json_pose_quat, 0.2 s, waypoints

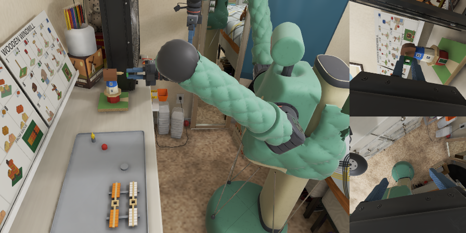R 493 -228 1238, 0 0 -100, 0 -100 0, 110. L 744 33 1141, 96 28 0, 0 1 -100, 21. Base. Camera 404 1045 1714, 9 -79 -61, -99 -15 5
{"right": {"position": [0.493, -0.228, 1.238], "rotation": [0.000, -1.000, 0.000, 0.001], "gripper": 0.110}, "left": {"position": [0.744, 0.033, 1.141], "rotation": [0.567, -0.565, 0.426, -0.421], "gripper": 0.021}, "base": [0.000, 0.000, 0.000]}

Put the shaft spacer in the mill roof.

{"left": {"position": [0.751, 0.035, 1.144], "gripper": 0.012}}
